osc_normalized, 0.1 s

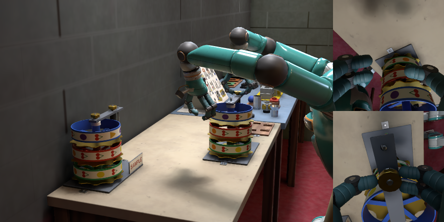R 453 6 221, 0 0 -100, -99 12 0, 27, tips 0 -23 130, 12 21 131, -12 21 131. L 506 329 204, -14 -22 -96, 84 -55 0, 41, tips 0 29 130, 12 -28 131, -12 -28 131. Base. Camera 82 1750 597, 35 -90 -24, -93 -36 -1

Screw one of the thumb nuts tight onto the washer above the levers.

[0.000, 0.000, 0.000, 0.001, -0.001, 0.330, 0.58, 0.000, 0.000, 0.000, 0.000, 0.000, 0.000, 0.000, 0.000, 0.000, 0.000, 0.000, 0.000, 0.000, 0.000, 0.000, 0.35, 0.000, 0.000, 0.000, 0.000, 0.000, 0.000, 0.000, 0.000, 0.000, 0.000, 0.000, 0.000]
